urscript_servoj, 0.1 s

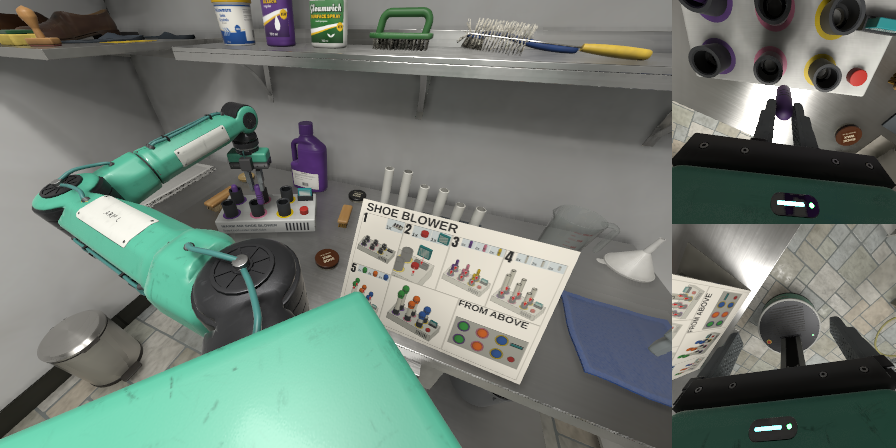R joints 111 25 -91 105 -70 92 -100, 499 -38 288, 0 0 -100, 0 -100 0, 110. L joints 93 129 -83 99 90 -99 33, 137 778 187, 1 0 -100, 90 -44 1, 20. Torso joints 685. Base. Head 65 40. Camera 89 80 585, 32 69 -65, 91 -42 0
servoj([1.9340, 0.4383, -1.5933, 1.8384, -1.2198, 1.6105, -1.7382]) # right
rq_move(0) # right
servoj([1.6187, 2.2599, -1.4440, 1.7223, 1.5706, -1.7313, 0.5811]) # left
rq_move(208) # left
set_torso([0.685])
set_base([0.000, 0.000, 0.0000])
set_head([1.1325, 0.7022])

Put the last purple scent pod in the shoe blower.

servoj([1.9295, 0.4389, -1.5965, 1.8409, -1.2239, 1.6068, -1.7374]) # right
servoj([1.6261, 2.2992, -1.4448, 1.6196, 1.5466, -1.7361, 0.4523]) # left
rq_move(255) # left
set_torso([0.687])
set_base([0.000, 0.000, 0.0004])
